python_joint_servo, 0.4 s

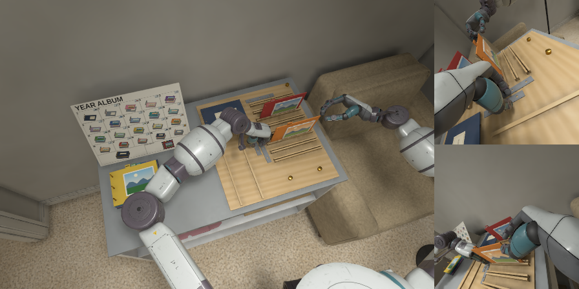R joints 105 73 -66 92 150 -42 8, 802 -339 155, -7 95 -31, 100 8 1, 13, tips 22 41 153, 30 75 154, 6 75 155. L joints 128 31 -89 90 109 -59 -32, 787 -46 39, 0 0 -100, -9 100 0, 13, tips 21 -41 154, 30 -74 155, 6 -75 154. Torso joints 240. Base. Camera 320 239 1080, 43 -9 -90, -22 -98 0
right.servo_j([1.839, 1.275, -1.160, 1.599, 2.615, -0.726, 0.135])
right.gripper.move(0.013)
right.move_thumb(0.022, 0.041, 0.153)
right.move_index(0.030, 0.075, 0.154)
right.move_middle(0.006, 0.075, 0.155)
left.servo_j([2.240, 0.545, -1.548, 1.564, 1.895, -1.022, -0.556])
left.gripper.move(0.013)
left.move_thumb(0.021, -0.041, 0.154)
left.move_index(0.030, -0.074, 0.155)
left.move_middle(0.006, -0.075, 0.154)
torso.move(0.240)
base.move(0.000, 0.000, 0.000)

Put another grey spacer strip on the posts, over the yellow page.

right.servo_j([1.863, 1.267, -1.213, 1.649, 2.615, -0.661, 0.138])
right.move_index(0.030, 0.075, 0.155)
left.servo_j([2.226, 0.550, -1.551, 1.568, 1.886, -1.013, -0.559])
left.move_thumb(0.021, -0.042, 0.153)
left.move_middle(0.005, -0.074, 0.154)
